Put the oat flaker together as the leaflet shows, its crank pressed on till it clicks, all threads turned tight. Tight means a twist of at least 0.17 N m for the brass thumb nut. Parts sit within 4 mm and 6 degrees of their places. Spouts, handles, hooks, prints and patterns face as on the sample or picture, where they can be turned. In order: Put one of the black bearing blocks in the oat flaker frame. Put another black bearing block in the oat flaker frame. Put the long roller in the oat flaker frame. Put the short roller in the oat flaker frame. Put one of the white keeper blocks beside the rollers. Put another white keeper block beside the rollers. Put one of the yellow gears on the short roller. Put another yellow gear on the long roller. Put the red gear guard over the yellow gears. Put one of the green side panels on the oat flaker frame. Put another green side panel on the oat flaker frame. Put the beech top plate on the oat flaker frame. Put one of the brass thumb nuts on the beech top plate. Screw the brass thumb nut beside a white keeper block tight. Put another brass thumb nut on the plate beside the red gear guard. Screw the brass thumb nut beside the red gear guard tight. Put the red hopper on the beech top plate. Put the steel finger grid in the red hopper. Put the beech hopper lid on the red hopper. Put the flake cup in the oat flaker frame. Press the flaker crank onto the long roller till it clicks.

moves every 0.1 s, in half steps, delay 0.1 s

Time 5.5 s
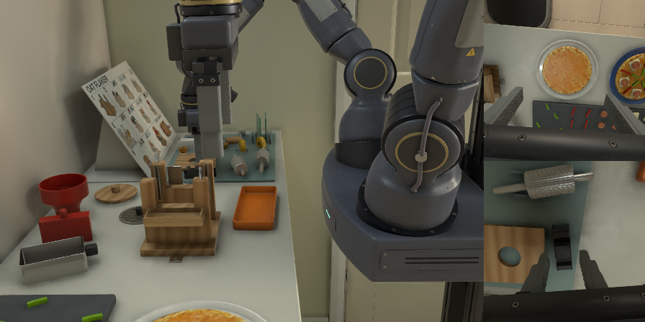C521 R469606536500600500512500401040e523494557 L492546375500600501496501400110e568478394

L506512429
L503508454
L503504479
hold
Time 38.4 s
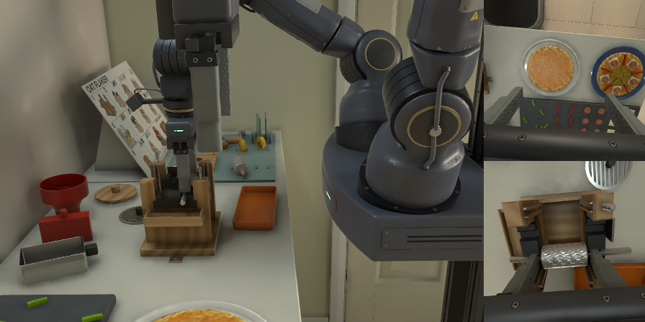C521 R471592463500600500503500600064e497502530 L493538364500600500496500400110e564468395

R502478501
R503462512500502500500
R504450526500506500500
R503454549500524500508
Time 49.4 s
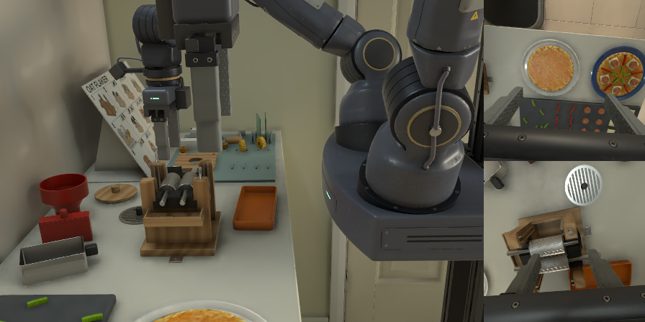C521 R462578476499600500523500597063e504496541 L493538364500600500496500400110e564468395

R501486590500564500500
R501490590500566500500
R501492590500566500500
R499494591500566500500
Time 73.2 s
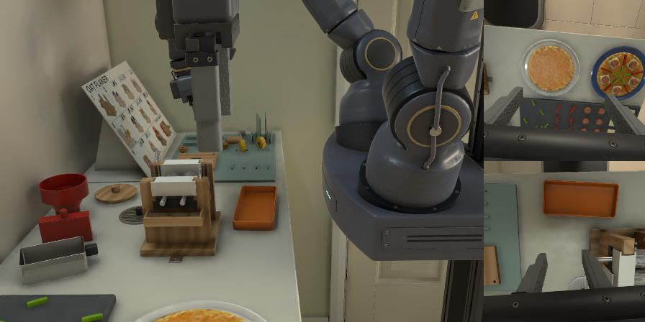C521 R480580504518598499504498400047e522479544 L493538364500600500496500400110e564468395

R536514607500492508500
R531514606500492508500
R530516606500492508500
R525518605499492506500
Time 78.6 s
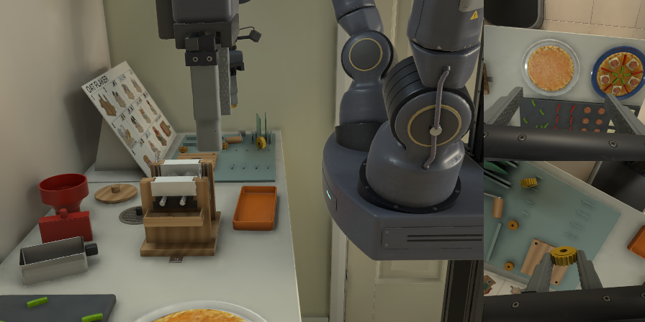C521 R488574552508600500551496414032e549473560 L493538364500600500496500400110e564468395

R482456399496474493500
R481460396496474493500
R481468394496474493500
R481474394497474495500
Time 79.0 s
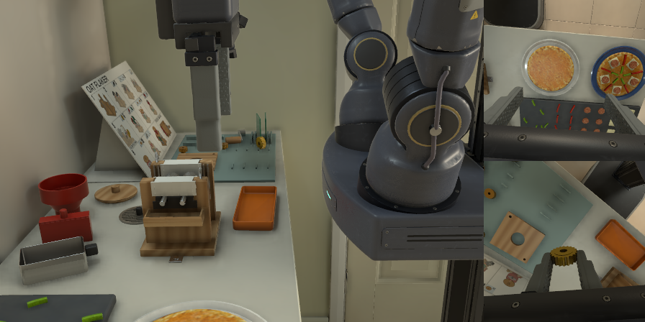C521 R483566531514599500566491425032e542474557 L493538364500600500496500400110e564468395

R482480391495474495500
R482486391494476493500
R480492392494476493500
R480496390494474493500e425530462
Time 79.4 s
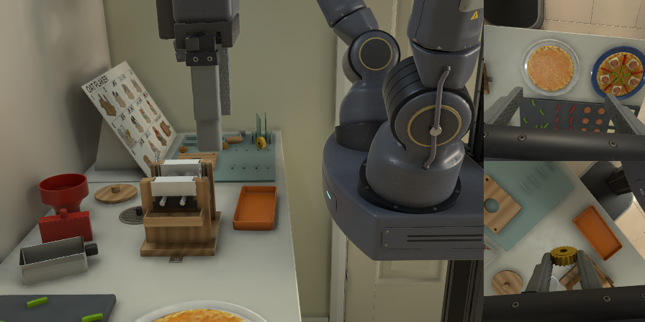C521 R479563508519598500578485439032e529477550 L493538364500600500496500400110e564468395

R480502392492474494500
R480506392492474494500
R480512390492474494500
R480516392493476496500
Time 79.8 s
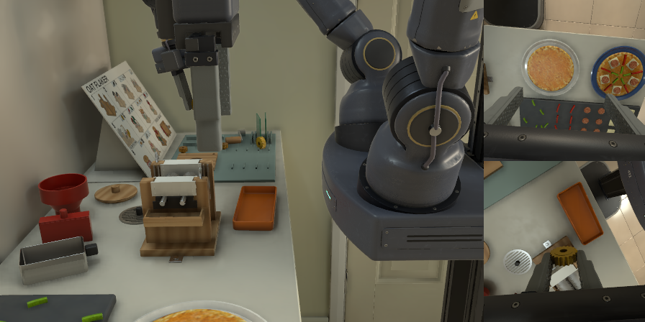C521 R474564485524597499587478455032e514485539 L493538364500600500496500400110e564468395

R481524394493476496500
R479528394492474494500
R479534396492474494500
R480538398490476494500
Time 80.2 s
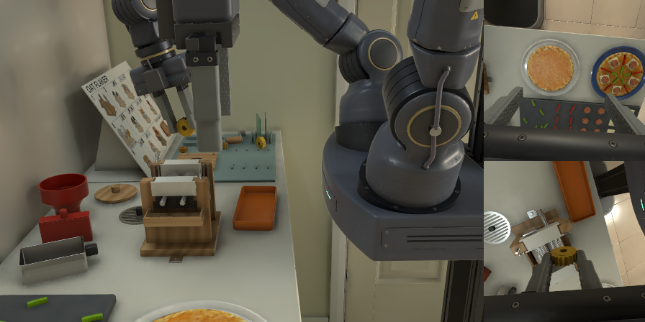C521 R470570463529596499592472473032e501496522 L493538364500600500496500400110e564468395

R481544404491476496500
R481550404491476496500
R481558410493480496500
R480566418493484496500
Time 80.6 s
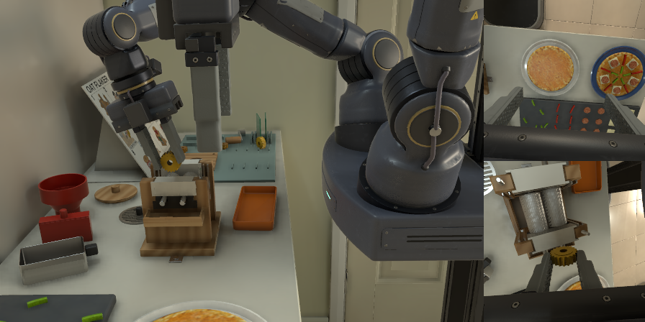C521 R465580443533594499594467490032e495511504 L493538364500600500496500400110e565468395

R481576447495488497500
R483574479496492499500
R491548513
R497518530
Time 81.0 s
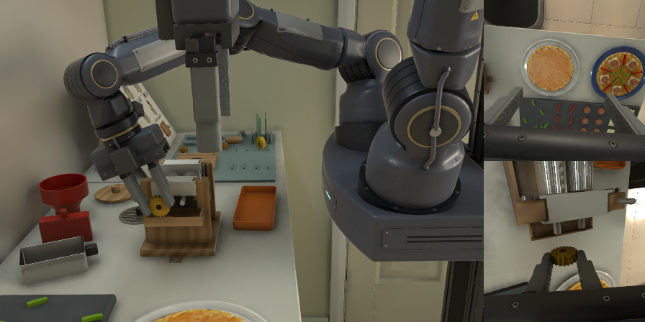C521 R462594436535594499594465497032e493524495 L493538364500600500496500400110e565468395

R500500525
hold
hold
R503498503
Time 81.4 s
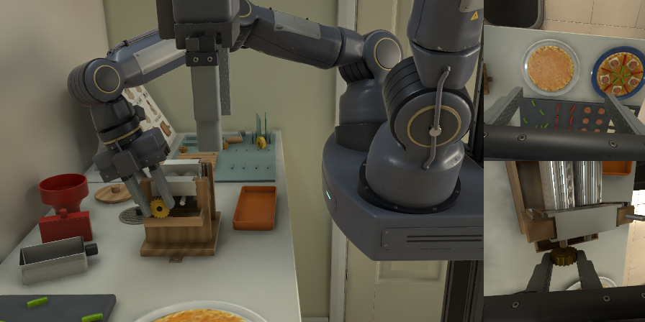C521 R462594439535594498594465497032e492522498 L493538364500600500496500400110e565468395

R503498505502500501500
R504496509
R505496511
R503498514
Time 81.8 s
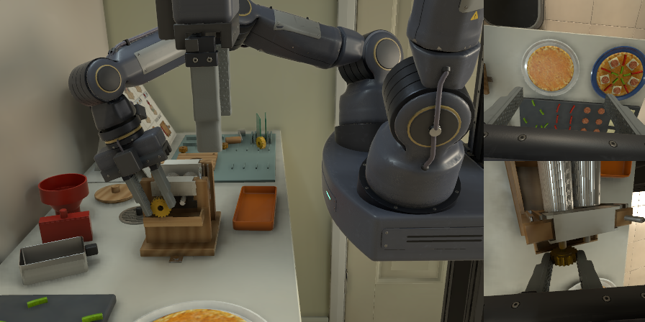C521 R462594440534594499594466496032e492521499 L493538364500600500496500400110e565468395

R503498514
R503498514
R501498514
R501498514
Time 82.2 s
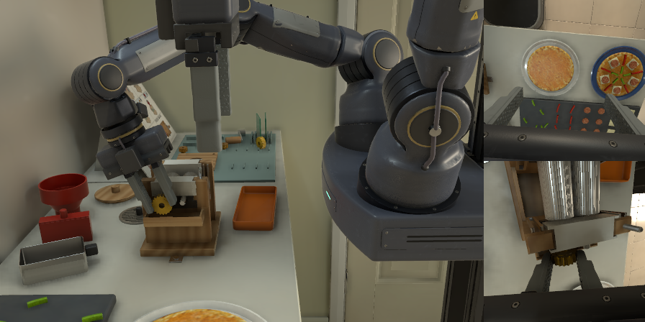C521 R462594443534594499594466496032e492520501 L493538364500600500496500400110e565468395

R501498514e495504514
R503498514
R503498514
R502498510
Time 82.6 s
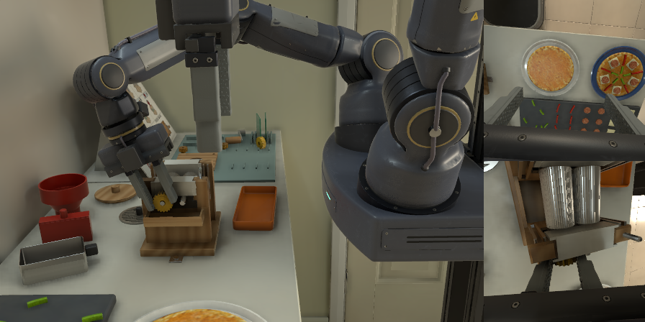C521 R462594445534594499594466496032e491520504 L493538364500600500496500400110e565468395

hold
hold
R502498501
hold
hold
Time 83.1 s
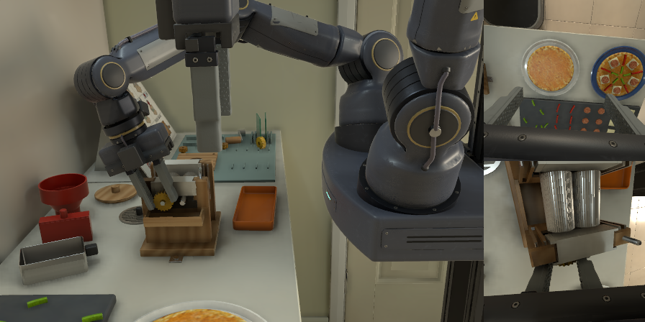C521 R462594445534594499594466496032e491519504 L493538364500600500496500400110e565468395

R503498503
hold
hold
hold
R503498503500500500510
R503498503500500500508
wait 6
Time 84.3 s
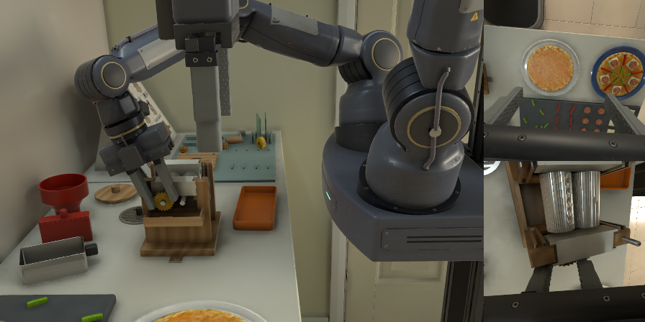C521 R462594446534594499594466496032e491519505 L493538364500600500496500400110e565468395

hold
hold
R500492500
R494480501
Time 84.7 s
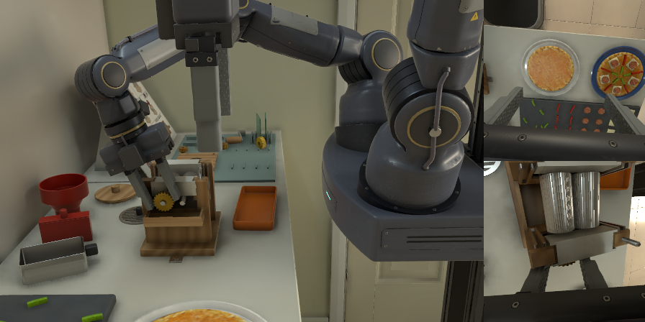C521 R462594446534594499594466496040e491519504 L493538364500600500496500400110e565468395

R488460501
R482440502
R494432508500500500507
R525438519500502500500
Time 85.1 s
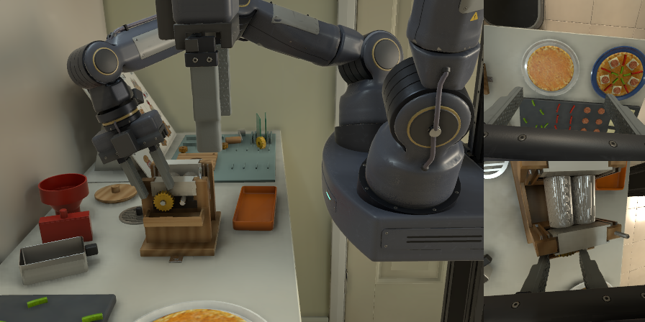C521 R459585446534594499594466496040e493516503 L493538364500600500496500400110e565468395

R554452538502506501500
R572472561503510505500
R576488578505514505500
R572496588506518507500
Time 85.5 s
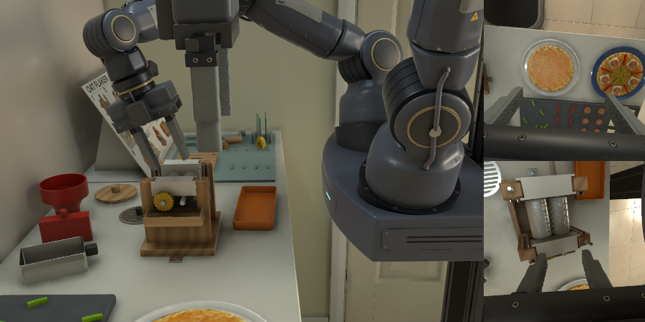C521 R470577455532595499594469491047e498501519 L493538364500600500496500400110e565468395

R563502592508522506500
R559504599508522506500
R553506600506522507500
R547508602506522507500
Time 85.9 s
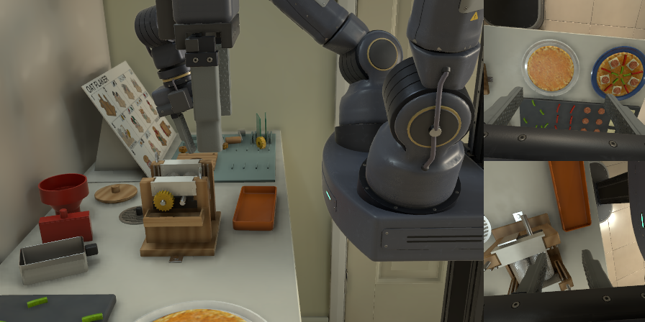C521 R483578474527596500593474475047e509488535 L493538364500600500496500400110e564468395

R544508605506522507500e560462570
R542508605506522507500e563466565
R538510608506522507500
R534512609506522507500
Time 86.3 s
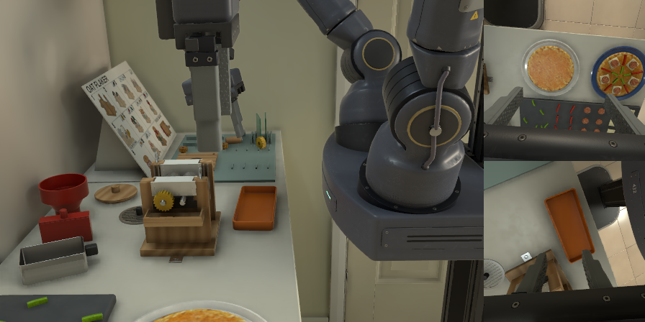C521 R491580495521598499589480460047e523480549 L493538364500600500496500400110e564468395

R532512608506522509500
R530512608504522509500
R528512607504522507500
R524514607504522507500
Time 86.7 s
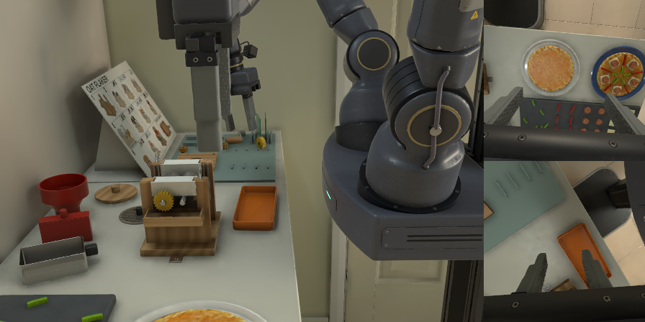C521 R498582517515599499583487445047e539475557 L493538364500600500496500400110e564468395

R524514609504522507500
R522516610504522507500
R520516610504522507500
R518518609504522507500
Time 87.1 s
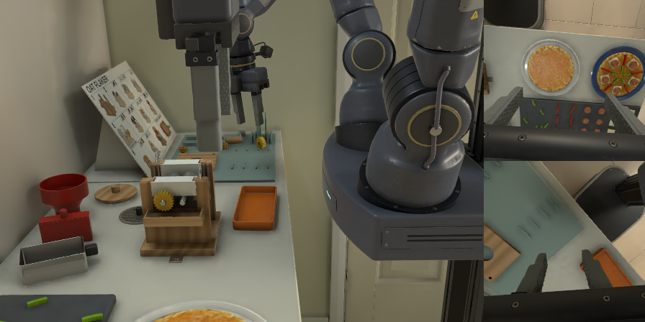C521 R502586540510599499573492432047e550473560 L493538364500600500496500400110e564468395

R516520609504522509500
R514522610502522510500
R513522608502522508500
R512526608501520506500
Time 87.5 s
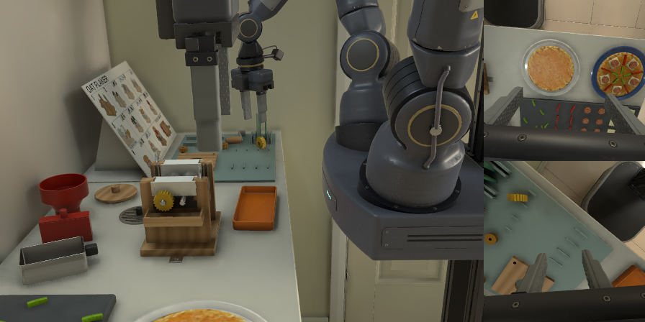C521 R505590563504600500562497421047e554473562 L493538364500600500496500400110e564468395

R510534602501516506500
R508542593501510504500
R507544572
R504542542502502501500
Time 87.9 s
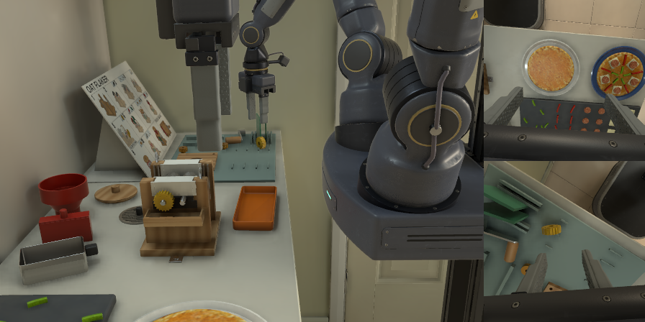C521 R507598583501600500554499416047e550478569 L493538365500600500496500400110e564468395

R501530514
R502514500
hold
hold
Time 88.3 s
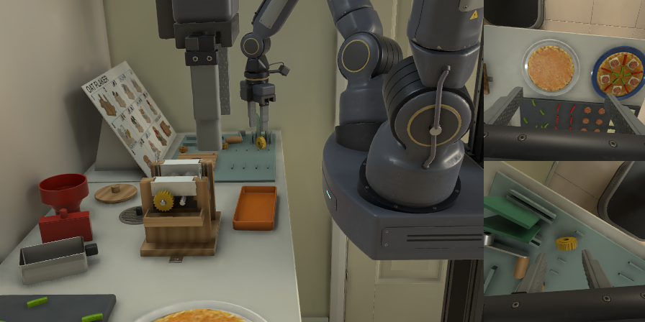C521 R507603586500600500553500415047e548480571 L493538365500600500496500400110e564468395

R502498500
R502502500500502500500
R501512498498504500500
R503526497498504500500
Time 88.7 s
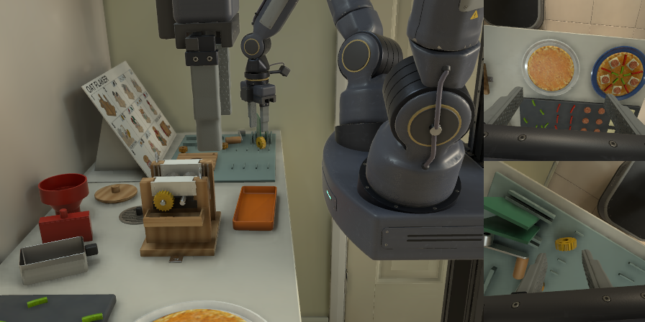C521 R507604586500600500552500415047e547480571 L493538365500600500496500400110e564468395

R503544497500504500500
R501548498500504500500
R501540498
R502522501
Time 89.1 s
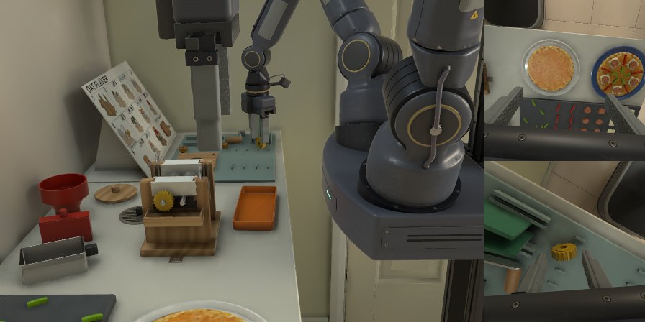C521 R507613586501600500550499413047e541485575 L493538365500600500496500400110e564468395

hold
R502500500
R502500500500500500482
hold
hold
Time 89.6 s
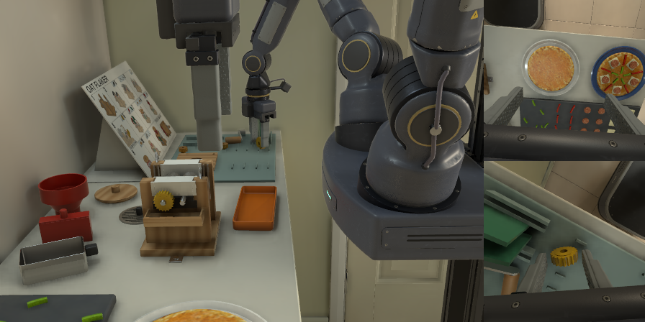C521 R507615586501600500550499413047e541486576 L493538365500600500496500400110e564468395

R502498500
hold
hold
hold
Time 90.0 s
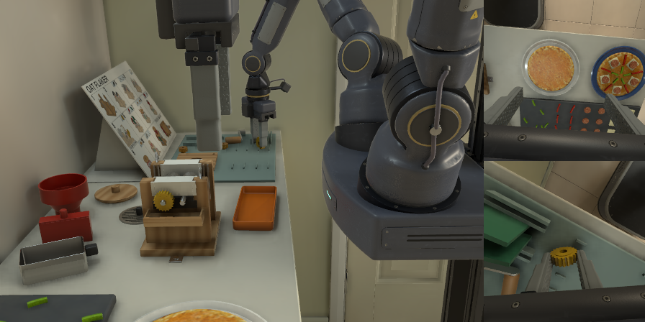C521 R507615586501600500550499413032e541486576 L493538365500600500496500400110e564468395

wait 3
R501498498
hold
hold
R502500500
hold
R502498500
R501486498
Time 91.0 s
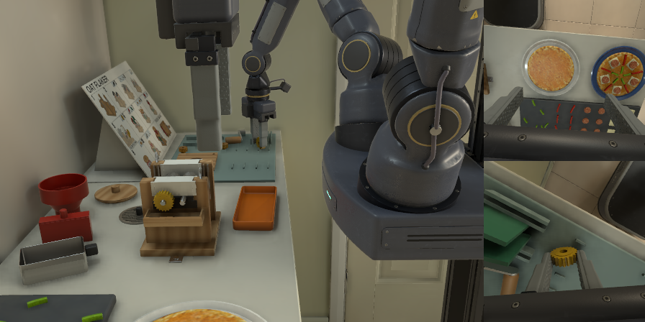C521 R507615586501600500550499413032e541486576 L493538365500600500496500400110e564468395

R502470493
R500456467500498502500
R499450436501496504500
R495454411501490506500
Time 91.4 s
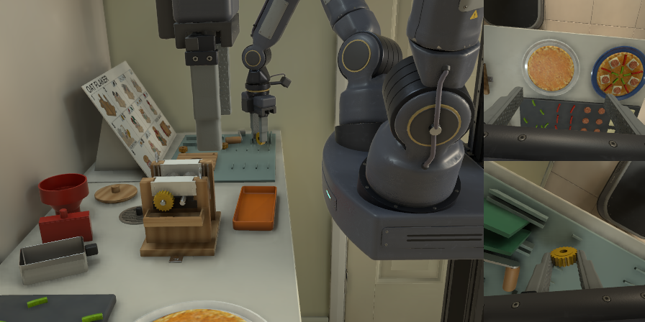C521 R507608581500600500551500414032e545480570 L493538365500600500496500400110e564468395

R496460396500486508500
R494468390501482512500
R494472390501480514500e524478470
R494476390501480514500e516484472
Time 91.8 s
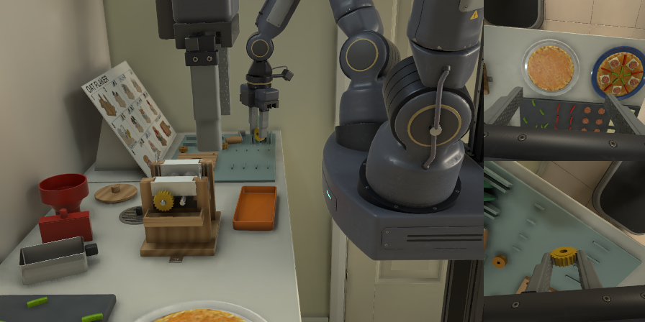C521 R505601560493600501559505420032e550474562 L493538364500600500496500400110e564468395

R494478388502478516500
R491478387502478516500
R492480389502480516500
R492480389503480514500
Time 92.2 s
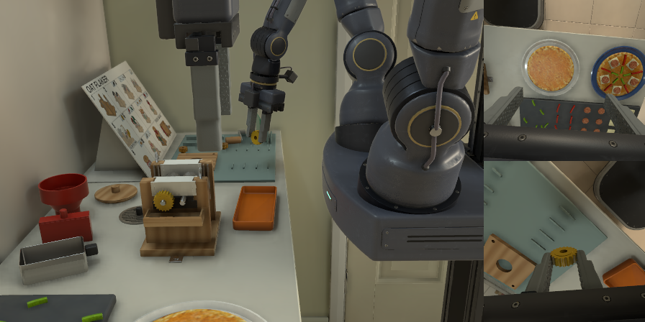C521 R504596537482598501570514430032e550471555 L493538364500600500496500400110e564468395

R494482388503478514500
R492482389506480515500
R492484389506480515500
R490484389506480515500
